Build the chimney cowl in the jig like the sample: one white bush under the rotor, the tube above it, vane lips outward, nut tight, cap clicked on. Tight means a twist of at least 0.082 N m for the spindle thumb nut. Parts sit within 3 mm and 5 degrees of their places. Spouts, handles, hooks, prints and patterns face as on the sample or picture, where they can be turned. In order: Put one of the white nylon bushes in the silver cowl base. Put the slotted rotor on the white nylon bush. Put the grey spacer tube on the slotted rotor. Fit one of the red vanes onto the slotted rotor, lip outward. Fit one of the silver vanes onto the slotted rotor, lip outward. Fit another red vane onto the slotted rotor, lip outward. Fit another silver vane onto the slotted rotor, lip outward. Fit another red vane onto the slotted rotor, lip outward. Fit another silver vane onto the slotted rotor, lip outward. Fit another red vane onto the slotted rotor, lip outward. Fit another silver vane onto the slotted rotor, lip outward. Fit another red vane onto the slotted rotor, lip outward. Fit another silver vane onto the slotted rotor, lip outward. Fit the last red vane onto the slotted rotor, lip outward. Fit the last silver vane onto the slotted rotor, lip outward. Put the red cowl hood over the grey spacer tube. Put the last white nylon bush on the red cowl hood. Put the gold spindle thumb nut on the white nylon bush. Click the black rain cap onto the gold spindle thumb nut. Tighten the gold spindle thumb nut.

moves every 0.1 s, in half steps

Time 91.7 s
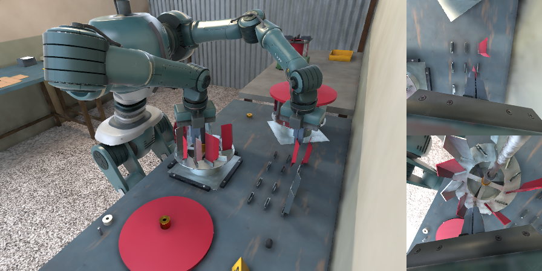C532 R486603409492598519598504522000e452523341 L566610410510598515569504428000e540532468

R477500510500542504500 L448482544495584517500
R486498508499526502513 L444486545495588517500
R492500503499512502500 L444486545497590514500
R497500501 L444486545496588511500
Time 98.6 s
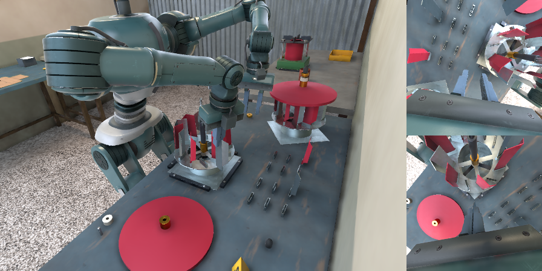C532 R504597394489598516586501552000e452524341 L535594431490599491403493523028e547522510

R463498535501486503500 L558512488517398500500
R466500538502492501500 L558512488516398498500
R470502538502496501500 L556512490516400498500e496486462
R475502535 L556512490514402497500
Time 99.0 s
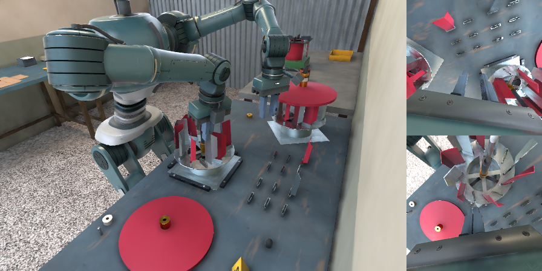C532 R496597403487598516583501556000e452523341 L548597428495600499415495448028e546520502

R479504531e508490507 L556512488514400492500
R484504524500500500500 L556512490512400492500
R489502517 L556512488511400489500
R494500510 L556512490510400487500
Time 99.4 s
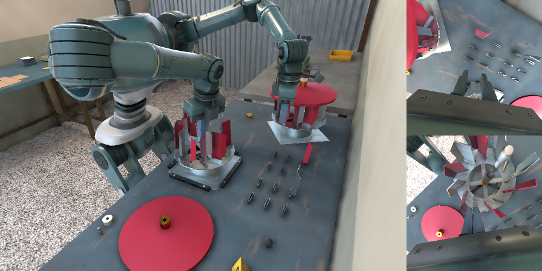C532 R493597407487598516582502557000e454522343 L560600426500600507475506403028e545519493

R497500503 L556512490508400486500
L556512490507400483500
R500500500 L556516490505402481500e495524457
L556520490504404480500e497534458
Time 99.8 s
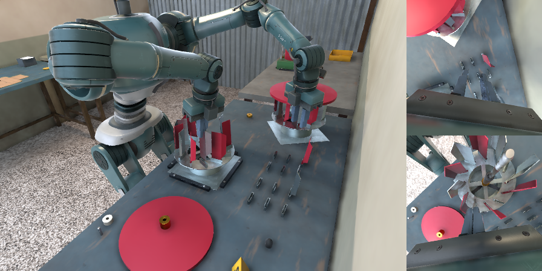C532 R493597408487598516583501556000e454522343 L572603423506599514549509413028e544522483

L553530491502410479500e498546461
L546540492501420481500
L528542494501448487500
R500500500 L510530497500478494500
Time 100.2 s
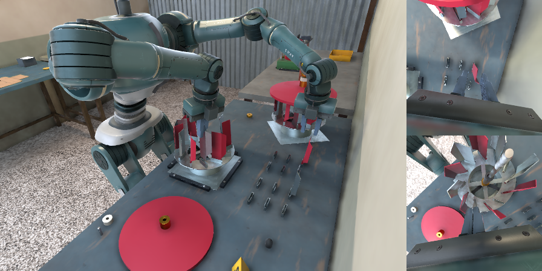C532 R493597408487598516583501556000e454522343 L580611422509598519585503447028e543532475

L502518501
hold
hold
hold
R500506500 L500508500
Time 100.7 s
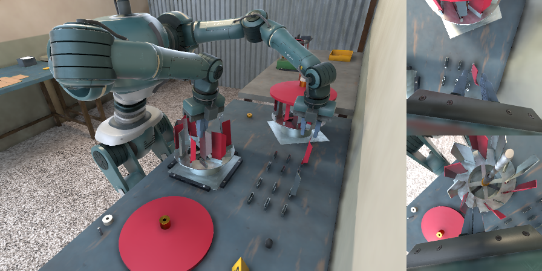C532 R493598408487598516583501556000e454522343 L581612422509598519586502448028e543533474

R500510500 L500520500
R500514500 L500530500
R500514500 L500534500
R500514500 L498532499
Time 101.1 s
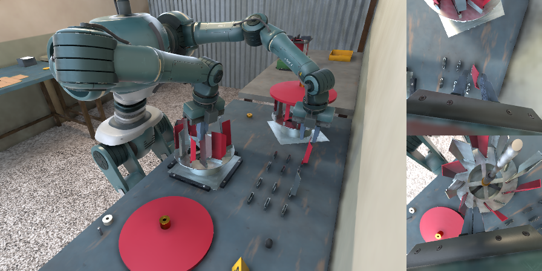C532 R493600408487598516583501556000e455523343 L581618422509598519586502448028e543537474

R500512500 L498524499
L500512500
hold
hold
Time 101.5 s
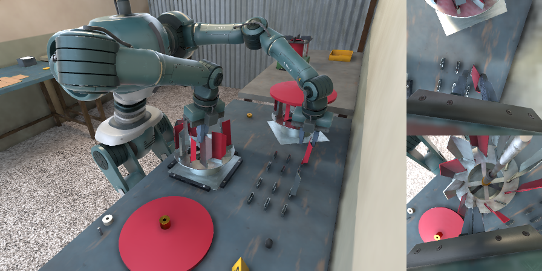C532 R493602408487598516583501556000e455524343 L581622422509598519586502448028e543539473

L498500499500500500472
hold
L500500500
hold
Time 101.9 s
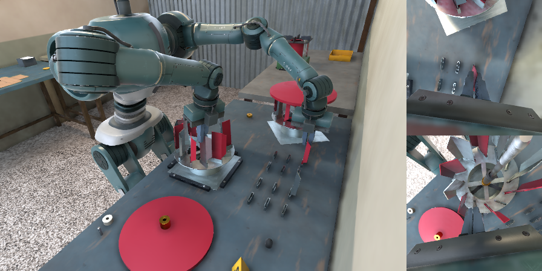C532 R493602408487598516583501556000e455524343 L580622422509598519586502448002e543539473

hold
hold
hold
hold
R497506501501506503500 L500490500
